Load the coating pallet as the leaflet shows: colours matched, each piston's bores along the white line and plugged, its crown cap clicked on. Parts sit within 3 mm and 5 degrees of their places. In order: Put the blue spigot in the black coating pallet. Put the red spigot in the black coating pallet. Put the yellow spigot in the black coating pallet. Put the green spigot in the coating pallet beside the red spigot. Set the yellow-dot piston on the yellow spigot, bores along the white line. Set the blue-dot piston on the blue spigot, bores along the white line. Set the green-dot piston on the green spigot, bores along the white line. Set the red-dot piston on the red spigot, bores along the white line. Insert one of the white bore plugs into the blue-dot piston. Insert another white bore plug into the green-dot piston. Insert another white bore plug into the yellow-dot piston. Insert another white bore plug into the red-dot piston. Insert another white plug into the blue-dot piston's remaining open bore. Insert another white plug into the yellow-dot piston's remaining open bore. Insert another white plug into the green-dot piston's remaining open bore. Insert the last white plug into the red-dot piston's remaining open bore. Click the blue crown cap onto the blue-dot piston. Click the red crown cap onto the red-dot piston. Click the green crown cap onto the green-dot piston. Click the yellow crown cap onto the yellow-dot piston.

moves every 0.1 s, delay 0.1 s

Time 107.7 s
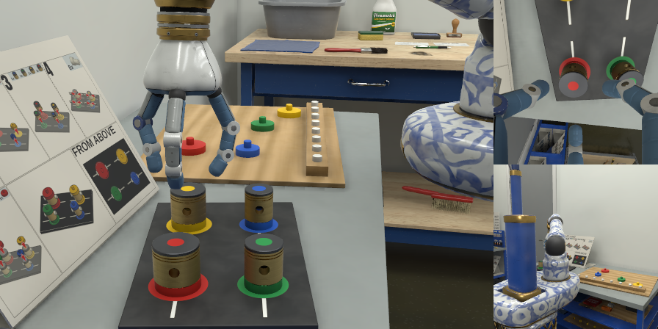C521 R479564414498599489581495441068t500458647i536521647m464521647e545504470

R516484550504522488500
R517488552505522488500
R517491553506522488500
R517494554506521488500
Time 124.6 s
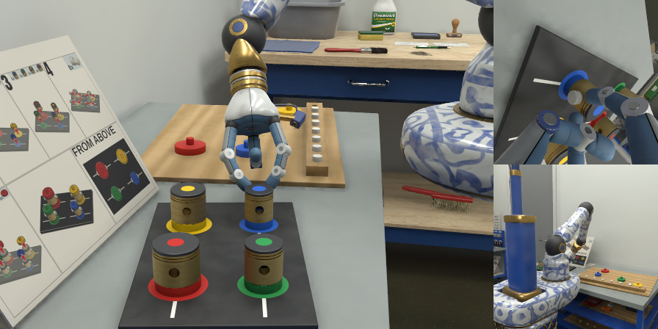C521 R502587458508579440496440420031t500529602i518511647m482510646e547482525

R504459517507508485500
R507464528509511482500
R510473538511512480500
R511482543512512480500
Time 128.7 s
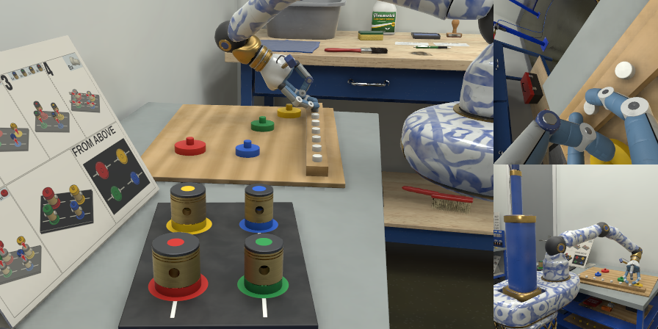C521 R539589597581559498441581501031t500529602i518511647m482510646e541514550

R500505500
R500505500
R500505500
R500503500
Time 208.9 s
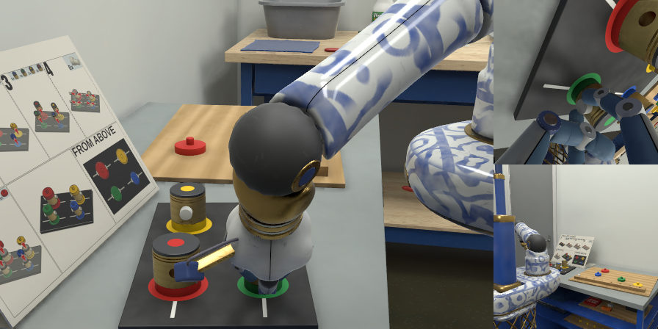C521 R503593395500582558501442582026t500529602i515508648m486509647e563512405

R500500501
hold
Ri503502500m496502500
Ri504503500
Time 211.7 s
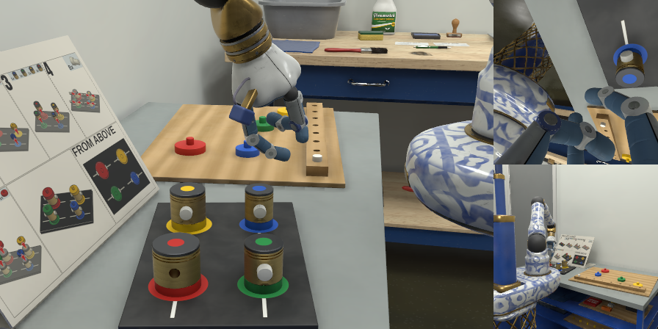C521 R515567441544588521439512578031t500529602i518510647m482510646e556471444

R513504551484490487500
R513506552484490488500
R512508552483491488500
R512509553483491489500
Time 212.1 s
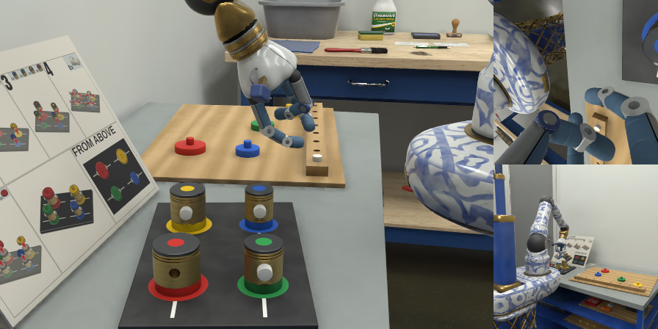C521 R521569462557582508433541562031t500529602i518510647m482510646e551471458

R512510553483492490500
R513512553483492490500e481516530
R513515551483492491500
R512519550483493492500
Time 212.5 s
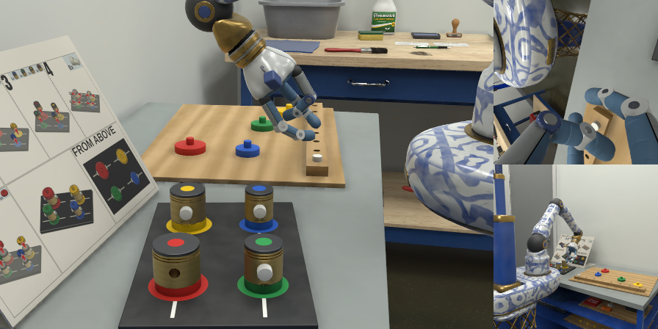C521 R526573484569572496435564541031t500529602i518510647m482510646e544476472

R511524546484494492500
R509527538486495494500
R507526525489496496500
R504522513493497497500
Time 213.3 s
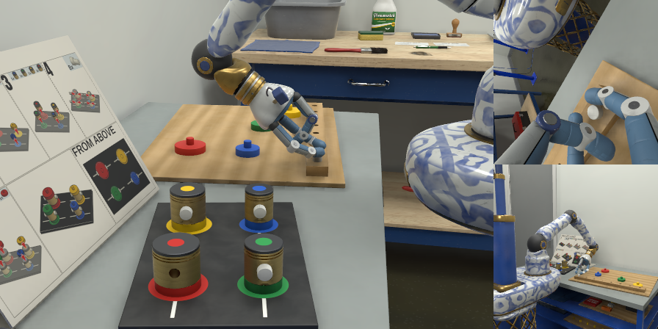C521 R532588507579559484442581512031t500529602i518510647m482510646e533494490

hold
R498501501
R497501502
R496502502
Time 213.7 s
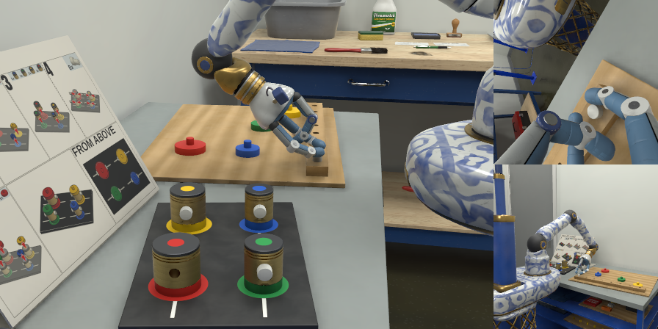C521 R531588507579559485442581512031t500529602i518510647m482510646e533494490

R497503502499500500500
R498504501
R499504500
R500505500
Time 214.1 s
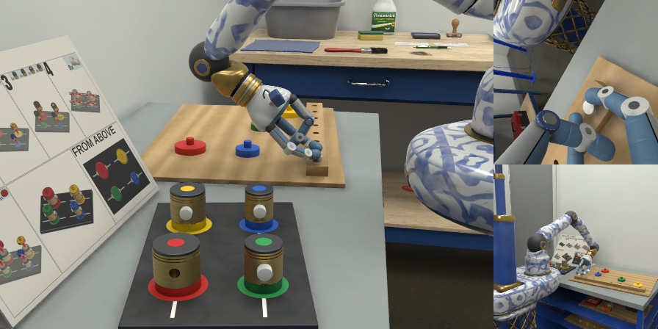C521 R530590508579559484442581511031t500529602i518510647m482510646e532495491

R500505500
R500505500
R500504500
R500503500
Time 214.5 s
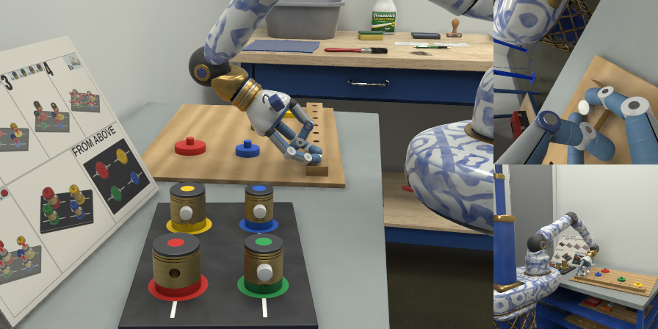C521 R530592508579559484442581511031t500529602i518510647m482510646e531497491

R500501500
Ri500501500m500501501
Ri500502500
Ri495500500m504499500
Rm504499500
Rm505500500
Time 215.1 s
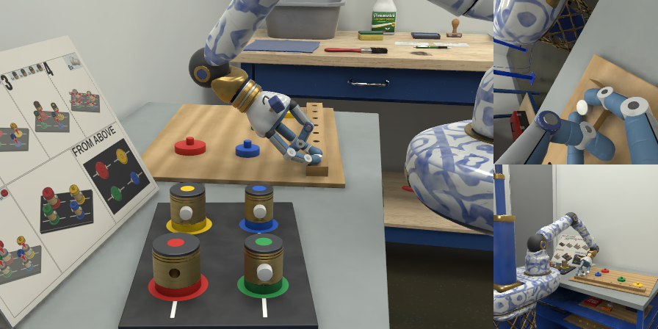C521 R530592508579559484442581511029t500529602i516510647m483510647e531497491

Ri496499500m504499500
Ri496499500m504499500
Ri495498500m504498500
Ri494498499m506498499
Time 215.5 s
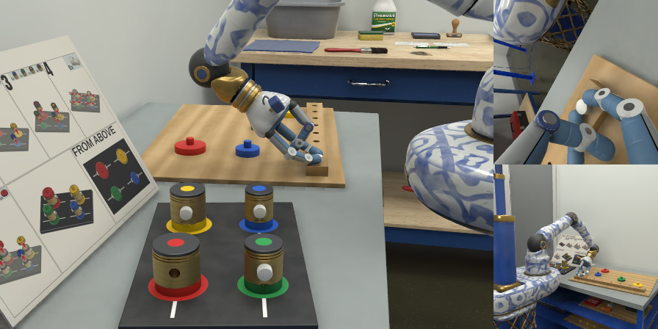C521 R530592508579559484442581511027t500529602i515509648m485509648e531497491

Ri493497497m507497497
Ri494498497
Ri495500498m507499497
hold
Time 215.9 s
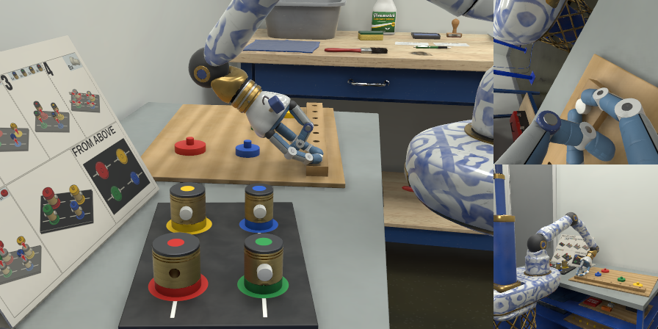C521 R530593508579559484442581511025t500529602i515507648m485507648e531497491

hold
hold
R500499500
R500496500
R500494500
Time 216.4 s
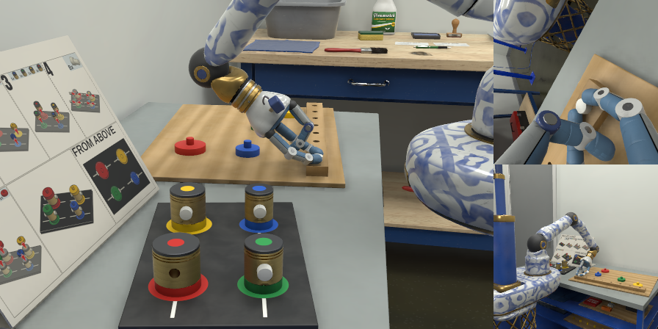C521 R530592508579559484442581511026t500529602i515508648m486507647e531497491

R500492500
R500491500
R501491500
R500488499501500501500
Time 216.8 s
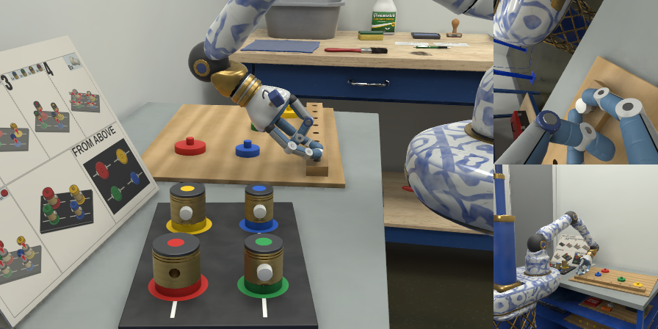C521 R530589508579559484442581511026t500529602i515508648m486507647e532495491

R498479494507502504500
R495470487514505508500
R491472477519508511500
R487480467522510513500
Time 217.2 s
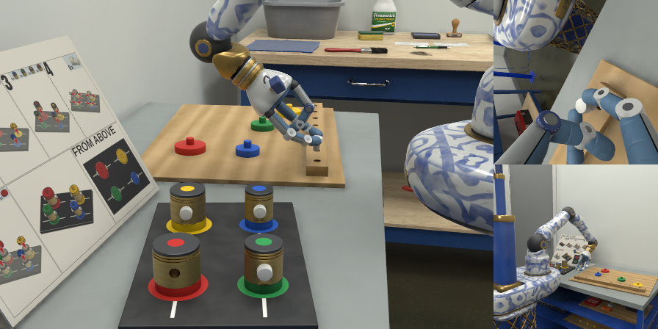C521 R529581505575565488438575521026t500529602i515508648m486507647e536486486

R484487461522511514500
R483491459520511515500
R483493458519511516500
R482495456518511516500
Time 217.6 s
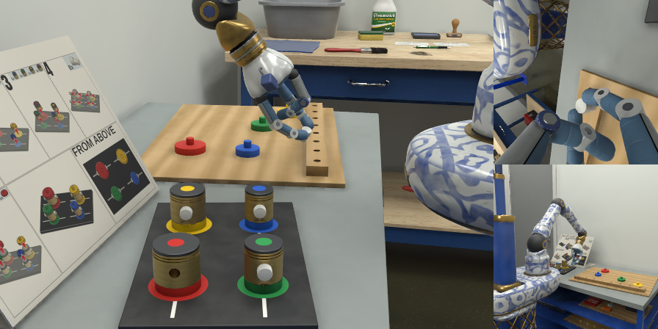C521 R522575490559581500431551551026t500529602i515508648m486507647e546473472

R482496455517512516500
R482498455516512516500
R482498455515512517500
R481499454514512517500
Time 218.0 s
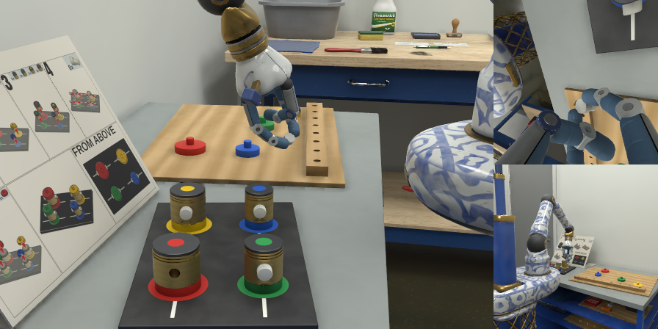C521 R514574472540590514433519572026t500529602i515508648m486507647e554468458

R481499453513512517500
R481500453512512517500
R480501453511512518500e513510463
R480502453510512518500
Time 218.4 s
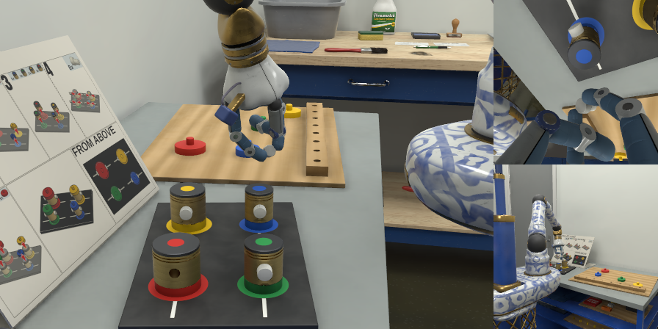C521 R506574452521594526446489583026t500529602i515508648m486507647e559469444

R480502451510511519500
R480502452509511519500
R480503452509511519500
R480504452508511519500
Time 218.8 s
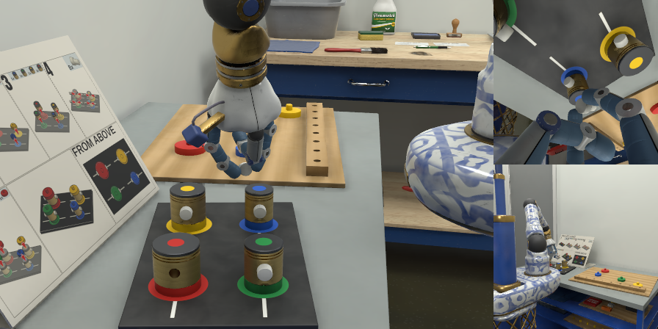C521 R497574432502593538467465588026t500529602i515508648m486507647e563476429

R479505451507510520500
R479506452506509520500
R479507452506509520500
R478508452505509520500
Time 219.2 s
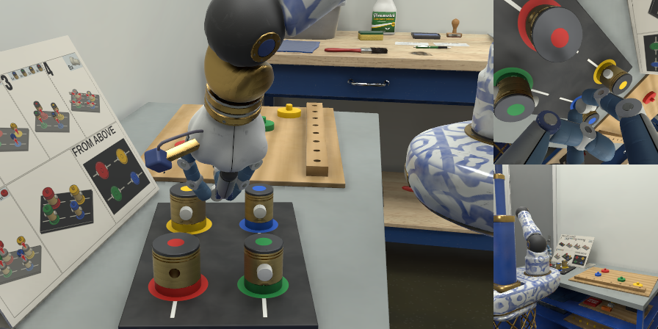C521 R488576412485586548492450586025t500529602i515508648m486507647e565490414

R480511455504508519500
R482513461503507517500
R486515471503505513500
R491515483502503509500
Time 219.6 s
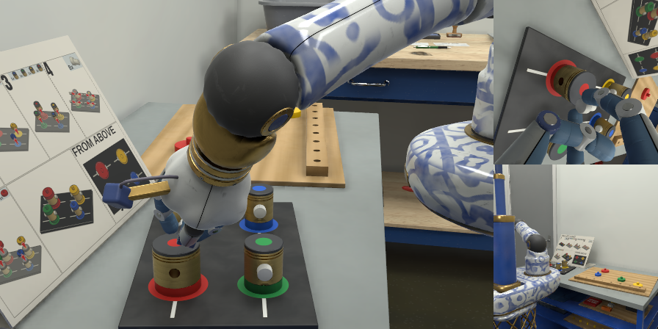C521 R479580393470577556517446583026t500529602i515508648m486507647e562513405

R495510493
hold
hold
hold
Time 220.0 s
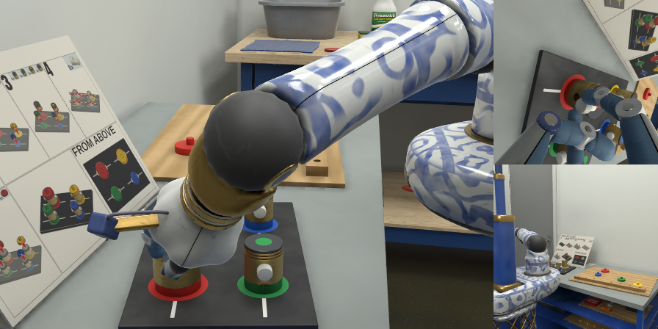C521 R477584388465573559523446581025t500529602i515508648m486507647e558524405

R500503500500499498500
R500507501500497495500
R500513501500496494500
R501517501500497495500
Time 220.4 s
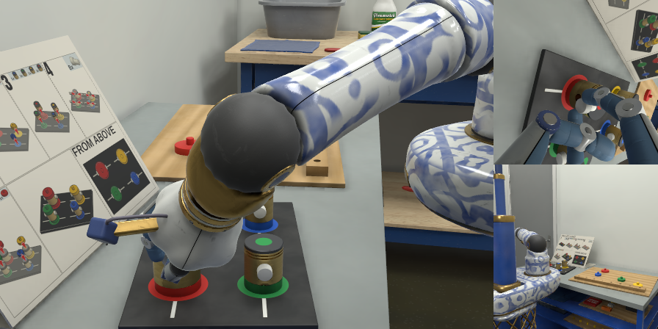C521 R477585388466574558520445581026t500529602i515508648m486507647e557525406

R501518501
R500515501
R500508500
R500503500
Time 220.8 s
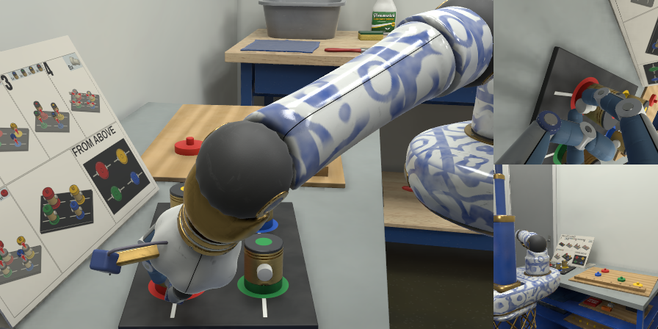C521 R477592389468576557515444582026t500529602i515508648m486507647e556528406

hold
hold
hold
R500499502500499499500
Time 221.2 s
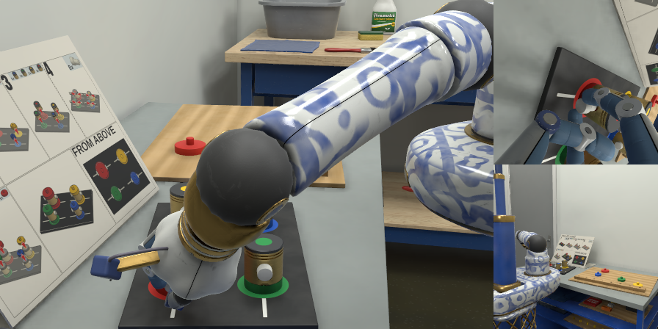C521 R477593389468576557515445582026t500529602i515508648m486507647e556529406

R500499504
R500499505
R500500505
R500500505
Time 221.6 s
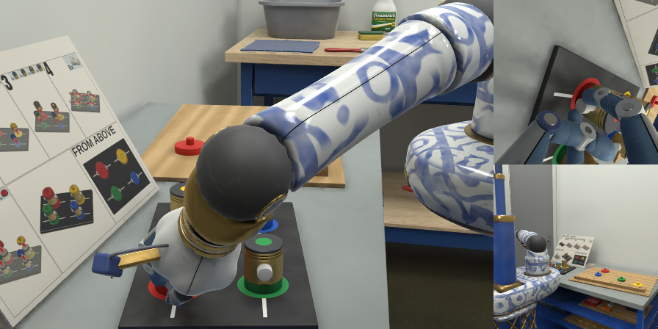C521 R477593390468576557514444582026t500529602i515508648m486507647e557527406

R500499505
R500499505
R500500505
R500500504
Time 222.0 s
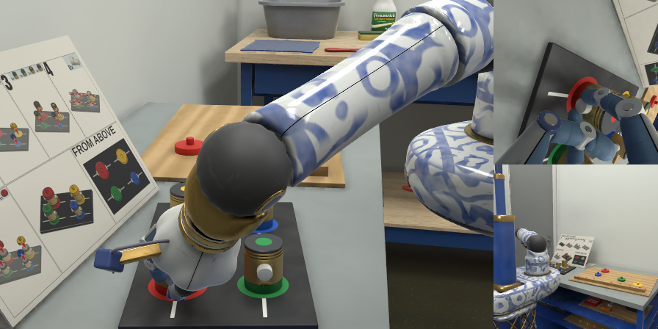C521 R477593392468576557514444582025t500529602i515508648m486507647e558524405

R500499504
R500499503
R500500502
hold
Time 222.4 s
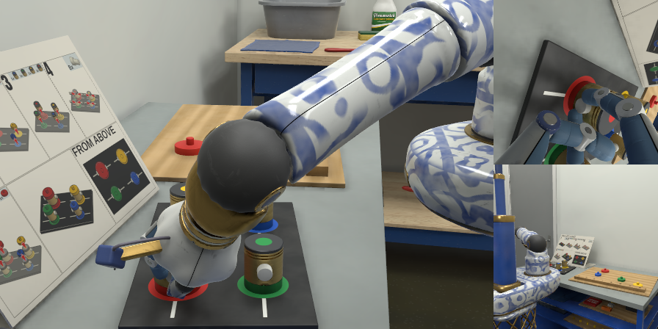C521 R477593393468576557514445582026t500529602i515508648m486507647e559522405

hold
Ri502501500m496502500
Ri504502500
hold
Rm497502500
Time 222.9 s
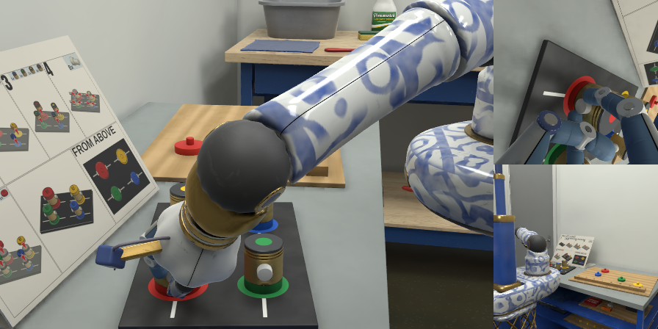C521 R477593393468576557514444582028t500529602i517509648m483508647e559522405

Ri500501500m499501500
Ri499500499
Ri499500499
hold
Rm500501499
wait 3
R500489500
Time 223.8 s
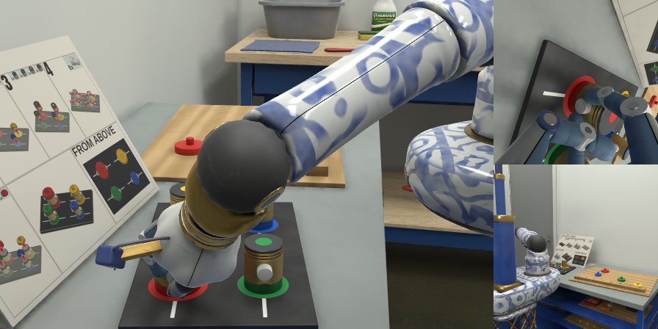C521 R477593394468576557514444582031t500529602i518510647m482511646e559522405

R501476500
R501461502498502501500
R501452505495505501500
R502447514492508502500
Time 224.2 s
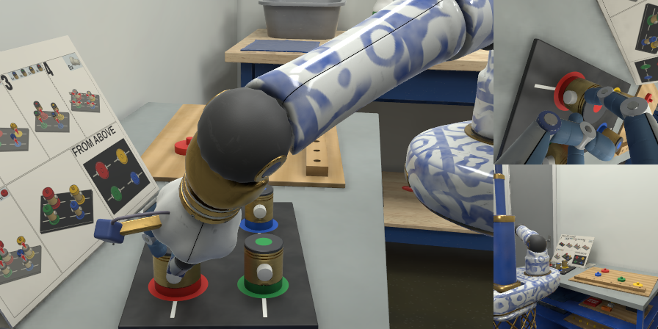C521 R477584394468576556515445582031t500529602i518510647m481511646e560516405

R504449525490511503500
R506457538489513503500
R507468548488513503500
R508478554488513503500
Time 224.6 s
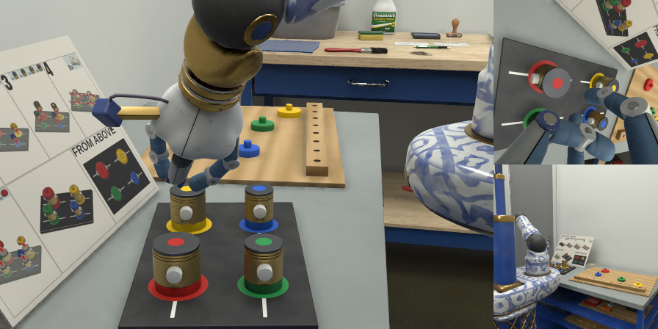C521 R479564403473583549529458586031t500529602i518510647m481511646e565495411

R509484556489514502500
R509490557489514501500
R508493560490513501500
R508495561491513501500
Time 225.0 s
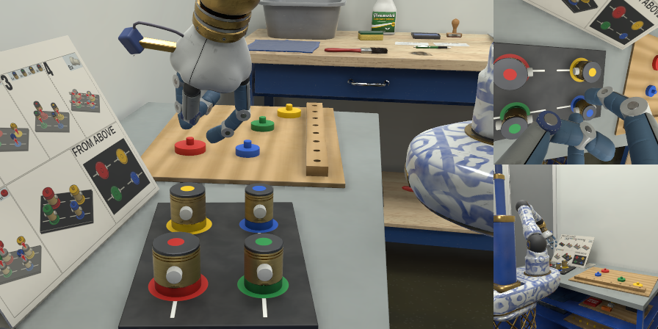C521 R482557426478590539547475585031t500529602i518510647m481511646e570476423

R509497560491513500500
R509500561491513500500
R509501561491513500500
R509502560492512499500
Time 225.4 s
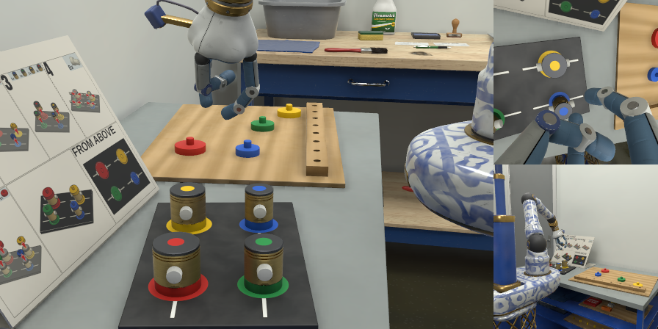C521 R486556452483594530562487577031t500529602i518510647m481511646e571466436

R509503560492512499500
R509505560492512499500
R509507561492512499500
R509509561493512498500
